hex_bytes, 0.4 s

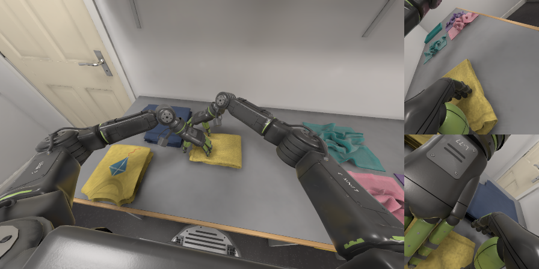R -13 507 455, -1 100 0, -98 -1 19, 89, tips 15 -4 125, 21 101 126, 4 100 125, -12 101 122, -27 98 105. L -26 504 336, 1 100 0, -99 1 14, 90, tips 15 6 124, 21 -100 125, 4 -98 126, -12 -101 121, -28 -100 105. Base. Head 9 49. Camera 1344, 0 75 66, 100 0 0

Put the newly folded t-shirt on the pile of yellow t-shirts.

8027FD6278008008000C67FD7DE7F18008008008008008008008008008008008008097F761F8008008000C180080080080E7FF8008017EC7FE800800800800800800800800800800800
